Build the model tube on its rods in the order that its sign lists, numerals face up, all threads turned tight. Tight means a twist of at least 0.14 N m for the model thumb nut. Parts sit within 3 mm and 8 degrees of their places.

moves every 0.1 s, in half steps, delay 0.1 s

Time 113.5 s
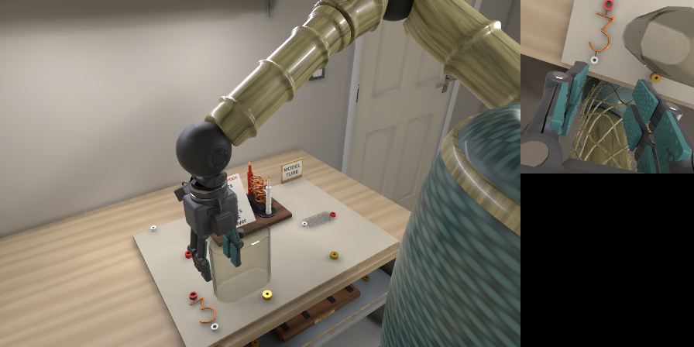C529 R476618369501600500582499557050e558505433

R497608480e447548489
R497602486e451546489
R499580488e461540490
R498556492e472528492
R500532496e484516495
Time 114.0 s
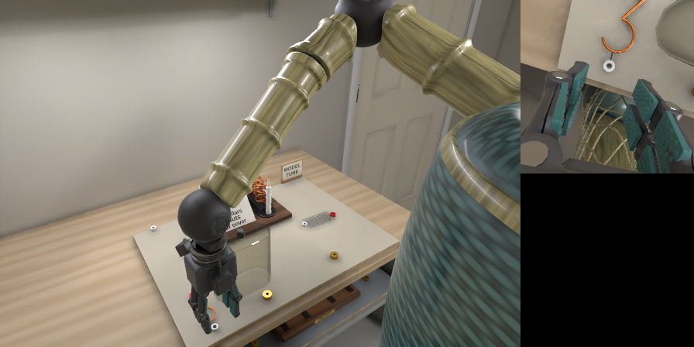C529 R475643364501600499582500558050e546516430

R500512498e494506498
hold
hold
hold
R500512500500500500476
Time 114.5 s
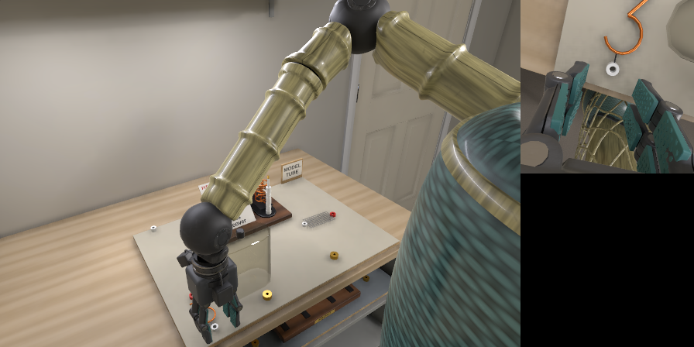C529 R475646364500600499582500557050e546517430

R500524502
R502528502e492526507
R500524500e495534516
R500518500e499534518
R500514500e501530516
